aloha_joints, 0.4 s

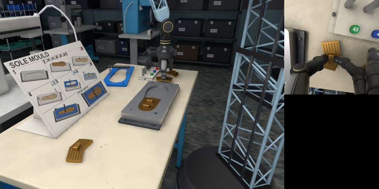R joints 32 86 -10 113 -28 -21 110, 345 -276 41, 0 0 -100, -44 -90 0, 11, tips 0 -21 176, 30 105 172, 0 14 175, -30 108 169. Torso joints 980. Camera 773 834 454, -23 -88 -42, -97 26 0
[0.560, 1.504, -0.171, 1.974, -0.492, -0.372, 1.919, 0.07, 0.000, -0.021, 0.176, 0.030, 0.105, 0.172, 0.000, 0.014, 0.175, -0.030, 0.108, 0.169, 0.980]

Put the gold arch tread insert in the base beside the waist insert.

[0.439, 1.387, -0.132, 2.097, -0.374, -0.346, 1.952, 0.00, 0.000, 0.012, 0.159, 0.030, 0.108, 0.170, 0.000, -0.024, 0.154, -0.030, 0.098, 0.176, 0.976]
